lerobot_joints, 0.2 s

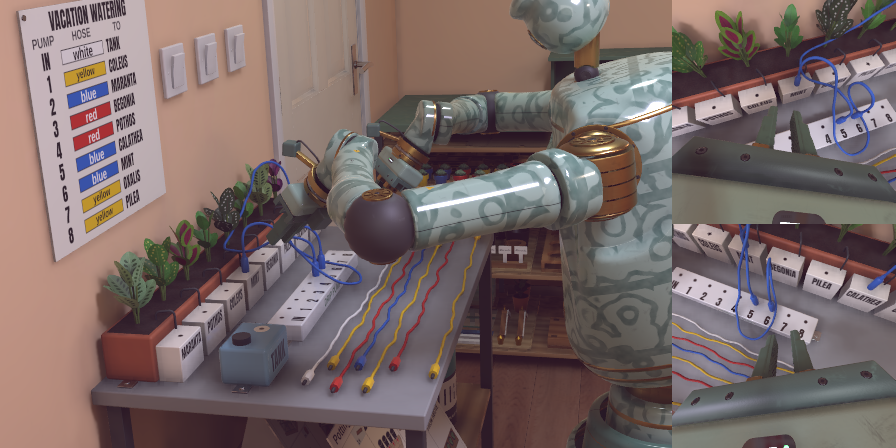R joints 93 49 -78 132 78 -92 -104, 531 -130 123, 60 24 -77, 52 -84 15, 19. L joints 100 39 -83 114 72 -83 -107, 622 98 148, 68 -23 -70, -45 -88 -15, 19. Torso joints 193. Base. Camera 106 1557 632, 26 -92 -29, -96 -26 -6
{"right_j1.pos": 93.2, "right_j2.pos": 49.1, "right_j3.pos": -78.0, "right_j4.pos": 132.1, "right_j5.pos": 78.4, "right_j6.pos": -92.4, "right_j7.pos": -103.8, "right_grip.pos": 18, "left_j1.pos": 99.9, "left_j2.pos": 38.6, "left_j3.pos": -82.7, "left_j4.pos": 113.5, "left_j5.pos": 72.5, "left_j6.pos": -83.4, "left_j7.pos": -107.3, "left_grip.pos": 18, "t1.pos": 193.2, "forward.pos": 0.0, "left.pos": 0.0, "turn_left.pos": 0.0}

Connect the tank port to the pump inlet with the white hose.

{"right_j1.pos": 98.7, "right_j2.pos": 48.9, "right_j3.pos": -80.0, "right_j4.pos": 127.5, "right_j5.pos": 93.3, "right_j6.pos": -97.9, "right_j7.pos": -115.2, "right_grip.pos": 18, "left_j1.pos": 104.1, "left_j2.pos": 40.9, "left_j3.pos": -84.7, "left_j4.pos": 112.5, "left_j5.pos": 86.3, "left_j6.pos": -88.2, "left_j7.pos": -120.1, "left_grip.pos": 18, "t1.pos": 193.2, "forward.pos": 0.1, "left.pos": 0.0, "turn_left.pos": 0.0}
